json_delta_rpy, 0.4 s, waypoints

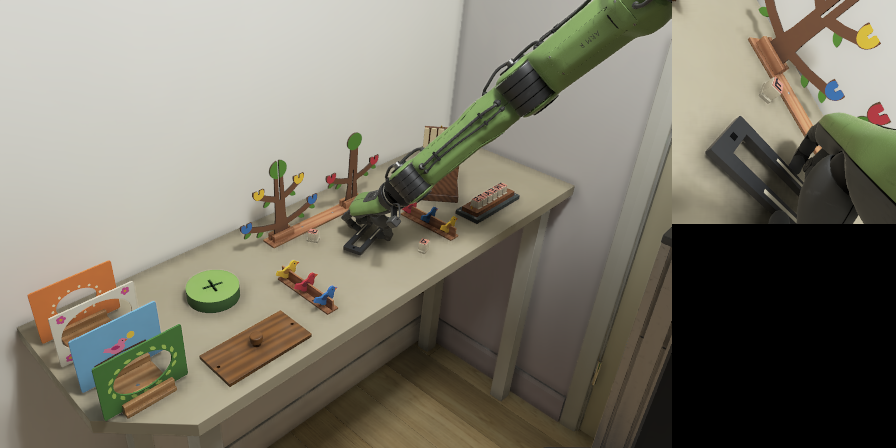R 120 -666 9, -30 -10 -95, 27 -96 2, 24, tips 16 20 106, 16 74 108, 7 44 64, -10 43 57. Base. Camera 1047 138 818, -60 -59 -54, -71 71 2

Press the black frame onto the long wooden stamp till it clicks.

{"arm": {"position": {"x": -3.0, "y": 7.4, "z": 35.0}, "rotation": {"roll": -2.4, "pitch": -0.7, "yaw": 0.8}, "grip": 0.09, "thumb": {"thumb_x": 0.0, "thumb_y": 3.1, "thumb_z": -1.0}, "index": {"index_x": 0.1, "index_y": -4.3, "index_z": -1.1}, "middle": {"middle_x": 0.0, "middle_y": 0.0, "middle_z": -0.1}, "ring": {"ring_x": 0.0, "ring_y": 0.1, "ring_z": 0.0}}}
